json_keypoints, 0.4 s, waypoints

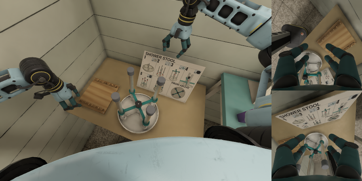R 524 -268 396, 0 3 -100, -73 -69 -2, 60, tips 19 -38 131, 19 38 131, -19 38 131, -19 -39 131. L 371 259 281, 0 0 -100, 97 23 -1, 44, tips 19 30 131, 19 -30 131, -19 -30 131, -19 30 131. Base. Camera 120 -10 745, 49 -8 -87, -15 -99 0
{"right": {"points": [524.3, -271.5, 516.3, 553.6, -240.5, 397.2, 495.3, -295.6, 395.5], "thumb": [18.8, -38.0, 131.0], "index": [18.6, 38.5, 130.8], "middle": [-18.6, 38.3, 130.9], "ring": [-18.6, -38.6, 130.7]}, "left": {"points": [371.7, 259.4, 401.0, 402.2, 266.5, 280.8, 340.0, 251.5, 281.2], "thumb": [18.6, 30.3, 131.1], "index": [18.6, -29.9, 131.3], "middle": [-18.6, -30.2, 131.1], "ring": [-18.6, 30.2, 131.3]}, "base": [0.0, 0.0, 0.000]}

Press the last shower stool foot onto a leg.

{"done": true}
